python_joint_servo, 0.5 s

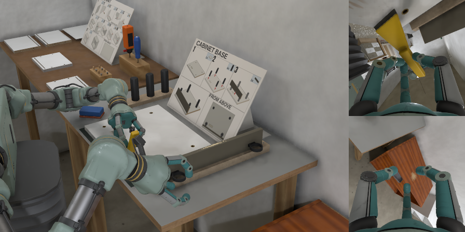R joints 62 75 -28 120 -123 92 -128, 503 -359 207, 71 29 -64, 62 -69 38, 46, tips 0 -31 147, 26 16 146, -26 15 146. L joints 57 44 -49 116 -90 65 45, 444 28 107, 2 -92 -39, 100 5 -8, 16, tips 0 22 145, 5 -12 141, -6 -12 142. Torso joints 263. Base. Camera 270 -1214 858, 22 86 -47, 96 -27 -3
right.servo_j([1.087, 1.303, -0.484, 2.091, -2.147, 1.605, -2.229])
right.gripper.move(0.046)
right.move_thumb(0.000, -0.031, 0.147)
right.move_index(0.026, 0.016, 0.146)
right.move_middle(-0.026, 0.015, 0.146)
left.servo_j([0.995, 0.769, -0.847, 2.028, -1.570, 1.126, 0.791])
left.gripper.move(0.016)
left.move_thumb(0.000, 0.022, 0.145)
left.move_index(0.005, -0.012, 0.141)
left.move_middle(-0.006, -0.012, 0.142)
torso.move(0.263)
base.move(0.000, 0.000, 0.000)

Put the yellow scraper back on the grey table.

right.servo_j([1.088, 1.302, -0.485, 2.090, -2.148, 1.606, -2.229])
right.move_middle(-0.027, 0.016, 0.146)
left.servo_j([0.964, 0.818, -0.825, 2.037, -1.528, 1.135, 0.737])
left.gripper.move(0.001)
left.move_thumb(0.000, -0.001, 0.134)
left.move_index(-0.006, 0.004, 0.131)
left.move_middle(0.006, 0.004, 0.131)
